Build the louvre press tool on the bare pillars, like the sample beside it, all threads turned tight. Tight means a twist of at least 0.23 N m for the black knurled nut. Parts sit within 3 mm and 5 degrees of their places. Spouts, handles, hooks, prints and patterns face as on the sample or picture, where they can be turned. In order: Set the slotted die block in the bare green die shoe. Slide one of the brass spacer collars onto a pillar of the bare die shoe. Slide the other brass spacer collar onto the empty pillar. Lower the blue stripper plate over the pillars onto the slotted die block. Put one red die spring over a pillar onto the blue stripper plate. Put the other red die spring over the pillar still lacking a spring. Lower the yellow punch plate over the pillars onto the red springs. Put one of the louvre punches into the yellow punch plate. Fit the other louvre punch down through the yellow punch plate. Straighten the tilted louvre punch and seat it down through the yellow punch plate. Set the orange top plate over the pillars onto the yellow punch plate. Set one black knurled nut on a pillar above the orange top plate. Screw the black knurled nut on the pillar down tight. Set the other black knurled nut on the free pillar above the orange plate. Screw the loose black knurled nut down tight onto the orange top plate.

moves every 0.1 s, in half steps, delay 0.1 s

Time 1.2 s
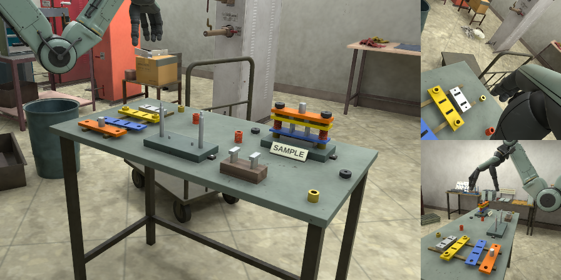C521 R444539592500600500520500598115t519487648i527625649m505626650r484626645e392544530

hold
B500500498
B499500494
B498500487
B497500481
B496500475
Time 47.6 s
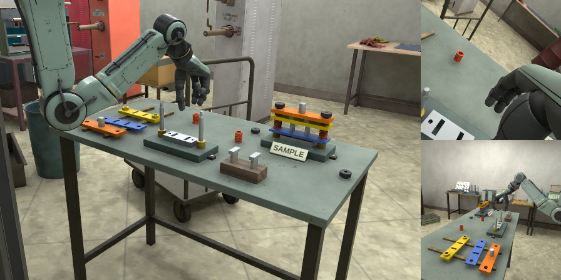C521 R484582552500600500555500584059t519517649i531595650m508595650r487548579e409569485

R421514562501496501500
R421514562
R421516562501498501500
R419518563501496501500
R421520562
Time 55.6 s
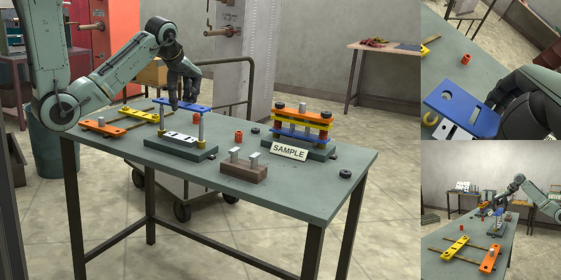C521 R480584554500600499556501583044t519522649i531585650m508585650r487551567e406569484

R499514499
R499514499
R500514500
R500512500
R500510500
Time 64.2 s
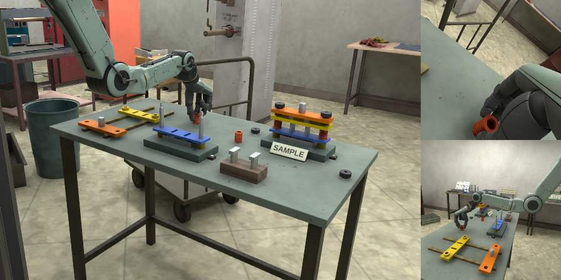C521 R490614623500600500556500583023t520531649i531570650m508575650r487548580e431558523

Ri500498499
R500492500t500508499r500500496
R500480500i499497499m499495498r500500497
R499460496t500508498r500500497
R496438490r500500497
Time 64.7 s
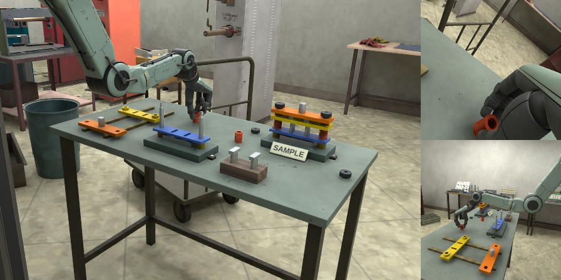C521 R490612623500600500556500583020t520533649i531571649m508574650r487548575e431558523

R489424477t500509498m500494498r500501497
R481422457t500510498i500496499r500501497
R474426441t500511497m500493497r500501497
R467436431r500501497
R463446424i499496499
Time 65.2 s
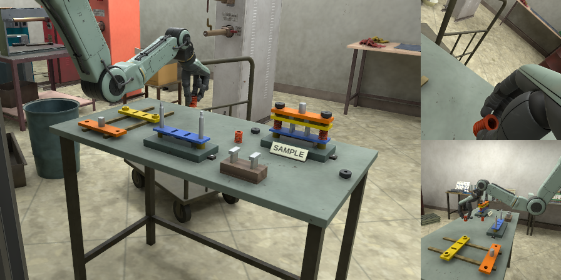C521 R486593614500600501556499583020t520534648i531571649m508574650r487549570e428561517

R462452420
R461460419t500511498r500502499
R459466414
R458470413
R458474413
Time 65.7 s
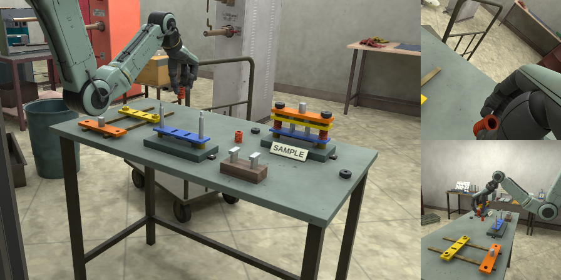C521 R475580592500600501556499583019t520534649i531571649m508573650r487552567e419567503

R459480411
R461486416
R466492430
R477500450
R486504471
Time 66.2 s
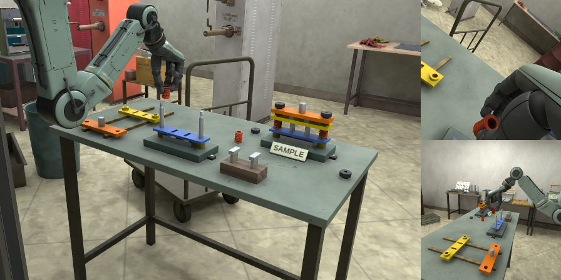C521 R464575569500600501556499583019t520534649i531571649m508574650r487552567e409569487

R495502489
hold
hold
hold
hold
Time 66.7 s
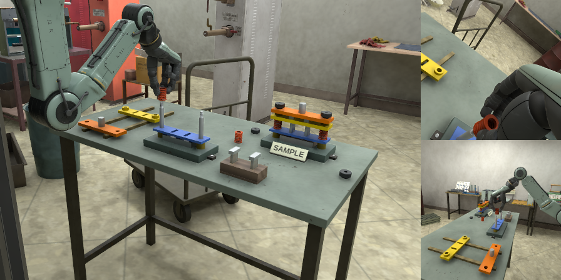C521 R463575565500600500556500583019t520534649i531571649m508574650r487552567e406569484

hold
R499500501
hold
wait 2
R499510501
R497522503501500499500
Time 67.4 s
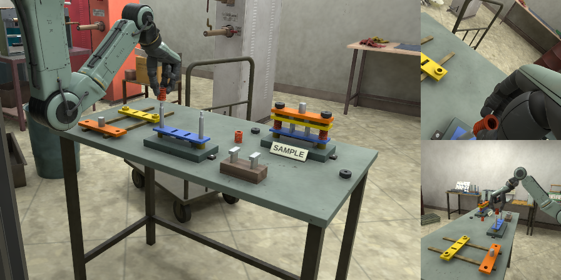C521 R462575565500600500556500583019t520534649i531571649m508574650r487552567e407569484

R499528501
R499528499
R500530500
R500534500
R500544500
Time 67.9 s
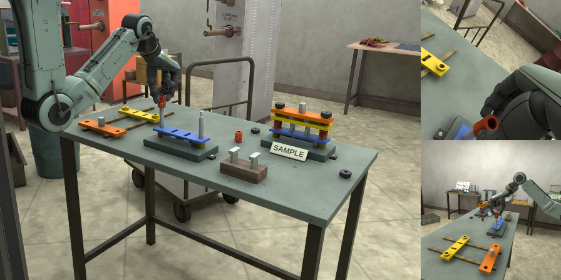C521 R462583566500600500556500583019t520534649i531571649m508574650r487552567e403569480

R500556500
R499556499
R500550500
R500538500
R500524500
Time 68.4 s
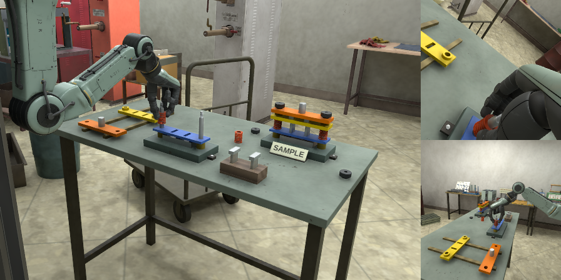C521 R462597566500600500556500583019t520534649i531571649m508574650r487552567e399569475

R500510500
hold
R499502499
hold
Rt500508498i500498500m500495498
Rt500503500i500499500m500498500
Rt500499500i500501500m500501500
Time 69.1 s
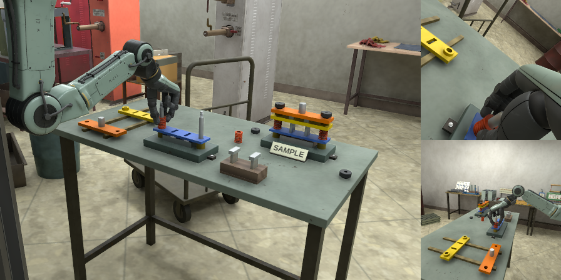C521 R462600566500600501556499583019t520534649i531571650m508573650r487552567e398569473

hold
Rt500499500i500501500m500501500
Ri500501500m500501500
Rt500497500i500503500m500503500
Rt500493500i500509500m500509500r500498503
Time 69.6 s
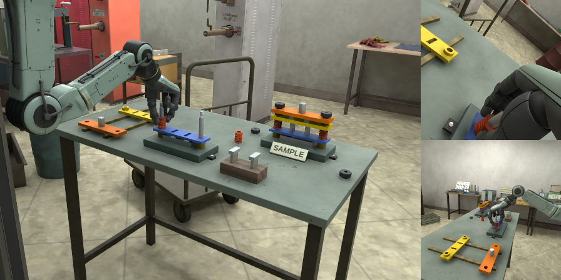C521 R462600565500600500556499583024t520531649i531572650m508576650r487552567e398569473

Rt500492500i500513500m500510500r500497507
Rt500496500r500497508
Rt500500499r500498508
Rt500502500r500499505
R500498500t500501500r500500504
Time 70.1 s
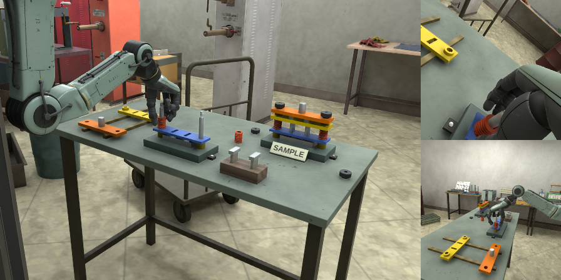C521 R462600565500600500556499583041t520526649i531586650m508586650r487548578e398569473

R500486500
R500470500
R501444501
R504426502
R525430503
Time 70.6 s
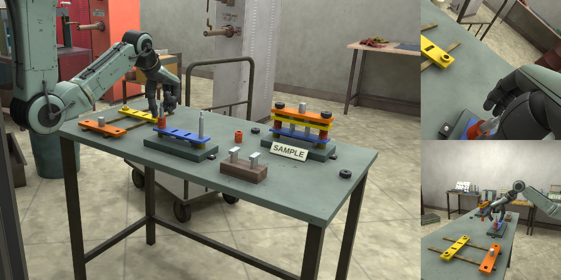C521 R462591566501600501556499583041t520526649i531586650m508586650r487548580e399569475

R552446505
R580474509
R602502511
R609516509
R607518511
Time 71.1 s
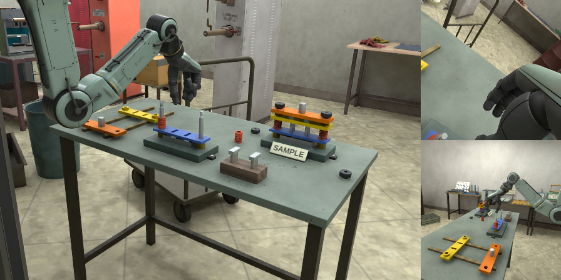C521 R482583568500600500556500583041t520526649i531586650m508586650r487548580e412569489

R606520512
R604524511
R604530511
R602534511
R595542509
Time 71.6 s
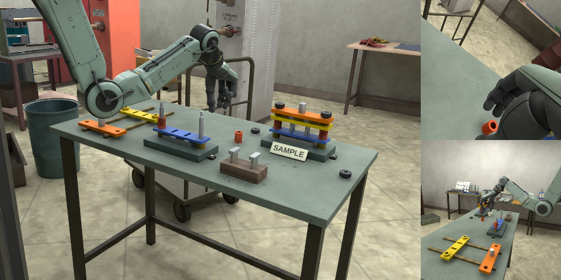C521 R512590571499600500555500583041t520526649i531586650m508586650r487548580e430565499

R583548509
R558546505
R528538503500500497500
R510524502
hold
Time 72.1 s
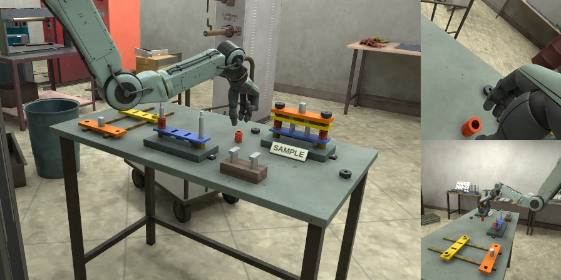C521 R528601572499600500555501583041t520526649i531586650m508586650r487548580e442561503

hold
R500516508
R500532517
R500544514
R500550508
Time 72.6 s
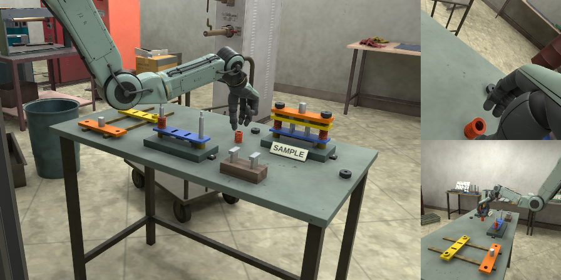C521 R528606574500600500555500583041t520526649i531586650m508586650r487548580e442561504

R500542503
R500528500
R499514499
hold
R500500500
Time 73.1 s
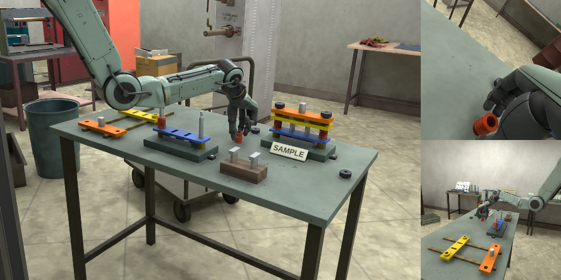C521 R528614575500600500556500583041t520526649i531586650m508586650r487548580e441561504

hold
Rt500502500i500499500m500498500
Rt500506500i500496500m500495500
Rm500495500
Rt500505500i500496500m500495500
Rt500505500i500496500m500495500
Rt500504500i500496500m500495500
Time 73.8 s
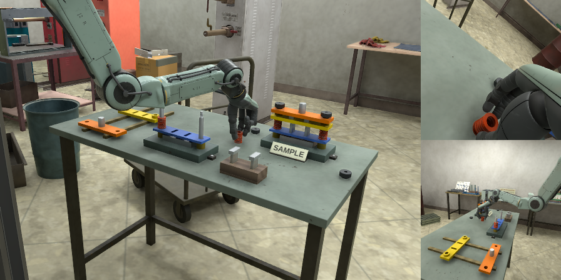C521 R528614575500600500556500583030t520532649i531581650m508580650r487548580e441561504

Rt500505500i500496500m500495500
Rt499500500i500496500m500495500
Ri500496501m500499500
Ri500496500m500500499
Ri500495500
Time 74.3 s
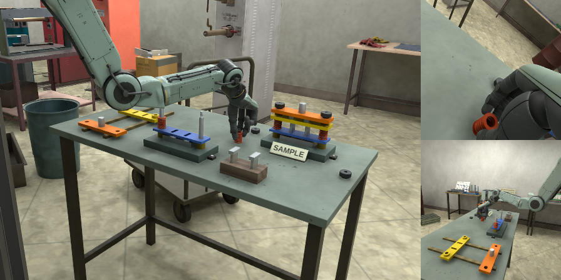C521 R528614575500600500556500583023t520534649i531576650m508575650r487548580e441561504

Rt501506499i500499499m500496499
Rt501511498i499498499m500494499r500500497
Rt501508498i499500499m500496499r500500496
R500498500t501508498i499498499
R500484500t501508498i499496499m499495498r500500497
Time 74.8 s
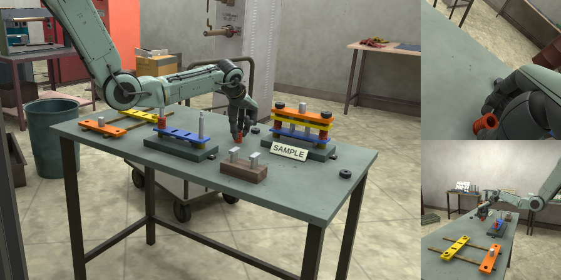C521 R528614575500600500556500583021t520535649i531575650m508575650r487549577e441561504

R499466499r500500497
R494440494t500508498r500500497
R488418487r500500497
R472410474t500509498r500501497
R458412460t500510497i500495498m500495498r500501497
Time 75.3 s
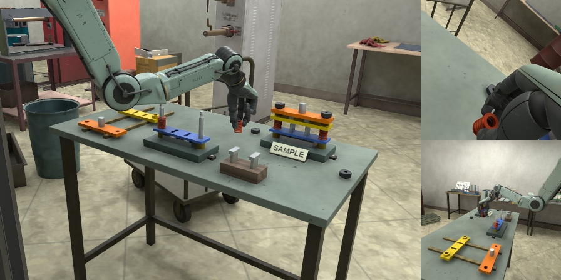C521 R527602574501600500556499583020t520535649i530575650m508575650r487549573e441561503

R447420448t500511497m500494498r500501497
R440432441
R433444434i499495499r500501498
R431452431r500502499
R429462429
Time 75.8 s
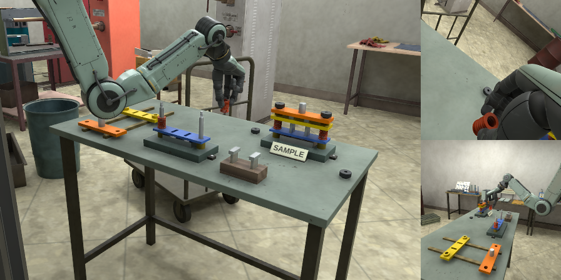C521 R512581559501600501556499583019t519536648i531574649m508574650r487550569e432565496

R431474433
R447488448
R465498464
R483502483
hold
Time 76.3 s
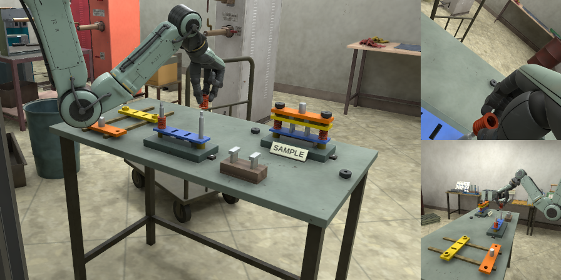C521 R496575543501600501556499583019t519536648i531574650m508574650r487552568e418569488

R500500500
hold
R499500499
R499510499
R499522499500500497500
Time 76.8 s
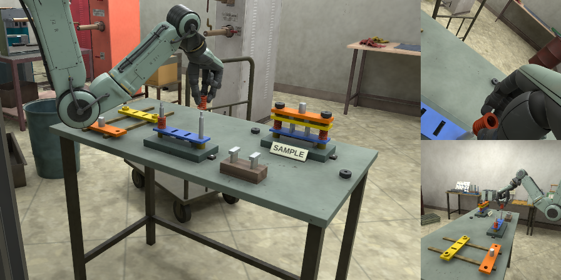C521 R496575543500600500556500583019t519536648i531574650m508574650r487552568e419568488

R499528499
R499530499t500509498r500500499
R500530500t500507499i499496499m500495498
R500534500
R500544500t500508498i499497499
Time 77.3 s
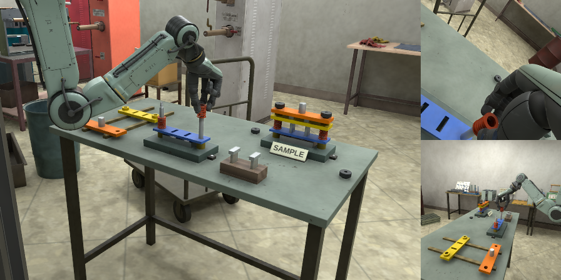C521 R496583542502600500556499583020t519535649i531574650m508574650r487552567e414569486

R500556500
R499556499
R500550500501500499500t500510498i499496499m500494498
R500538500t500511497i499495498
R500524500m500494497
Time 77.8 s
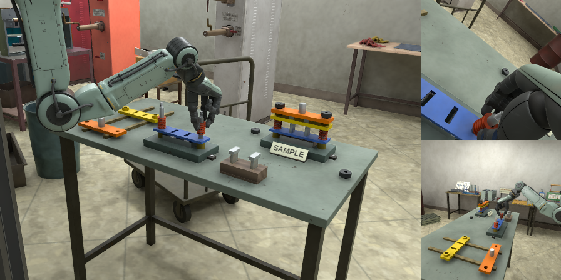C521 R496597542501600500555499583020t519535649i531574650m508574650r487552567e408569484

R500510500
Rt500509498i499496499m500494498
Rt500507498i499497499m500495498
hold
Rt500506499i500497500m500496499
Rt500502500i500499500m500499500
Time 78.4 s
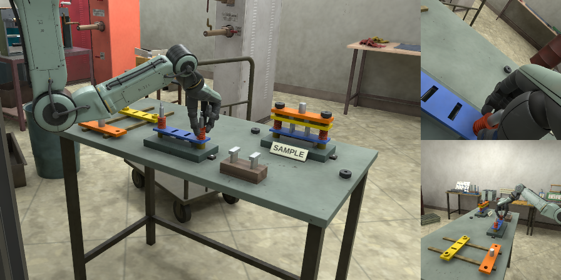C521 R496600542502600501555498583020t519535648i530574649m508574649r487552567e406569483

Rt500501500i500501500m500501500
Rt500499500
Ri500501500m500501500
Rt500499500i500501500m500501500
Rt500497500i500503500m500504500
Rt500493500i500508500m500509500r500499504
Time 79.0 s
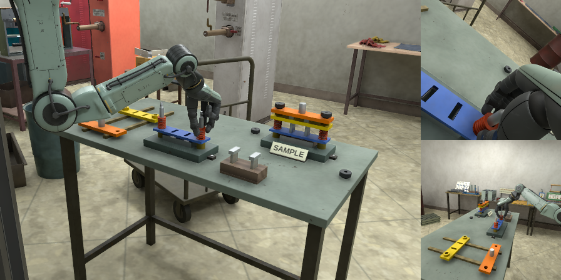C521 R496600542502600501555498583024t519533649i531576650m508576650r487552567e406569483

Rt500491500i500511500m500511500r500498506
Rt501490500i500512500m500512500r500499507
Rt501490500i500511500m501511500r500499507
Rt500491500i500510500m501510500r500499506
Rt500494500r500498505
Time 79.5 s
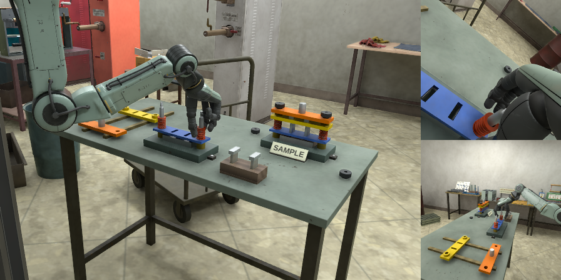C521 R496600542502600501555498583053t520520649i531592650m508592650r487550576e406569483

Rm500503500r500499503
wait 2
R500498500
R500488500
R500474500
R500450500
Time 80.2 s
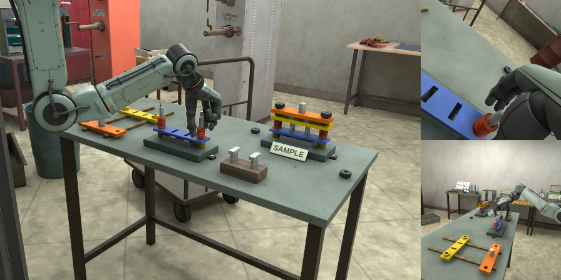C521 R496598542502600501555498583062t519516649i531597650m508597650r487548580e407569484

R498430504
R490426515
R477434531
R461456554
R446478574
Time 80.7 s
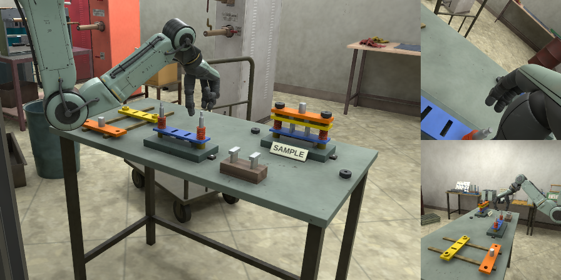C521 R493582546502600501556498583062t519516649i531597650m508597650r487548580e412569486

R439492584
R439498584
R440502582501500501500
R439506581
R439510581
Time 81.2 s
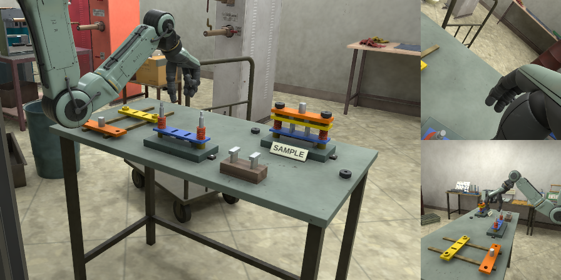C521 R477579568502600500556499583062t519516649i531597650m508597650r487548580e412569490

R439512581501500501500
R439516581
R440518582
R442520581
R440522579
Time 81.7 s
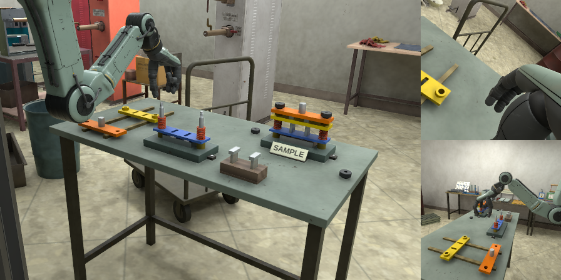C521 R460583591501600500556499583062t519516649i531597650m508597650r487548580e412568497

R440528579
R442530578501500501500
R443534577
R446540574
R452548568501498501500
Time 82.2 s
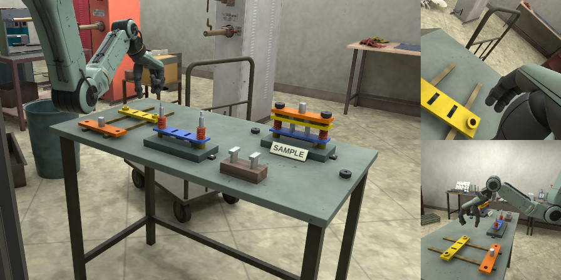C521 R441592615501600500556500583062t519516649i531597650m508597650r487548580e411566511

R459552559
R472548538501500501500
R487538515
R498520504
hold
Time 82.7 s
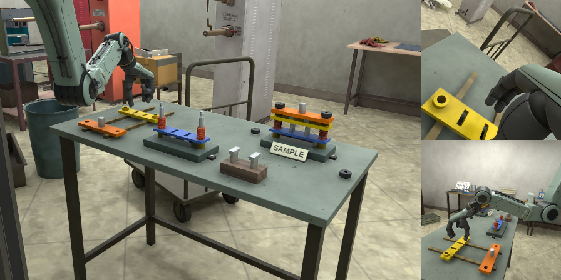C521 R433604627500600499556500583062t519516649i531597650m508597650r487548580e410564516

R501500499
hold
R501502501
R503514509
R503530514
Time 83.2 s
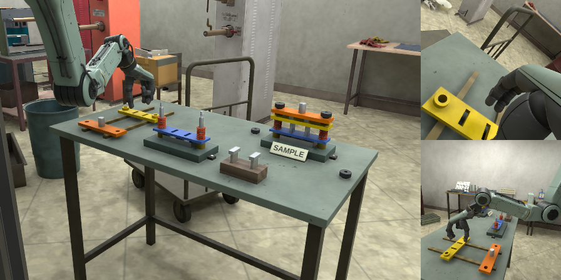C521 R433604627500600500556500583062t519516649i531597650m508597650r487548580e410564515

R501544513
R501550507
R500542503
R500528500
R500514497
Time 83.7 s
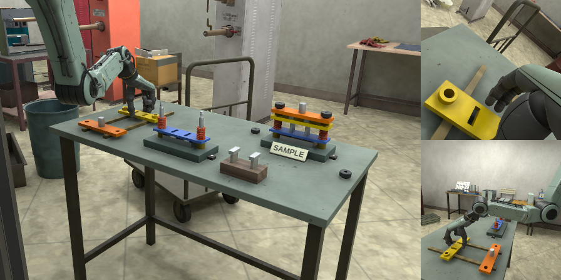C521 R433615630500600500556500583062t519516649i531597650m508597650r487548580e410564517

hold
hold
hold
Rt500503500i500498500m500498500
Rt500506500i500495500m500495500
hold
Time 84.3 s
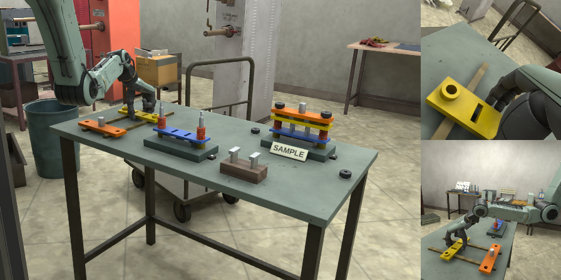C521 R433617629500600500556500583058t520518649i531595650m508595650r487548580e410564516

Rt500505500i500495500m500495500
Rt500504500i500495500m500495500
Rt500504500m500495500
Rt500500499i500501500m500499500
R500500500t501515497i499494499m500493498r500500498
Rt502531491i499486497m499486495r500500496
Rt504542486i498479495m499480493
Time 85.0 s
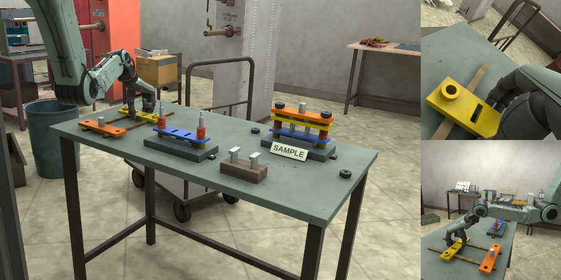C521 R433617629500600500556500583048t520523648i531590650m508590650r487548579e410564516

Rr500500496
Rt504541486i498479495m499479493r500500497
Rr500500497
Rr500501497
R500496500r500501497
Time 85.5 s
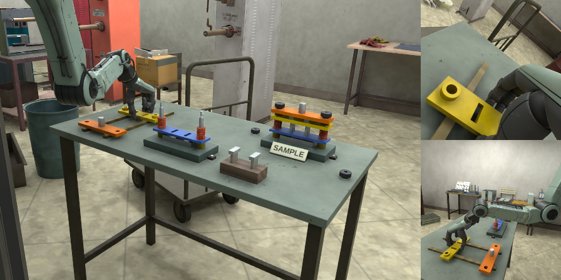C521 R433617629500600500556500583045t519525648i530589649m508589649r487548573e410564516

R500486500
R500472500r500501497
R503448497
R509430489
R519416471r500501498
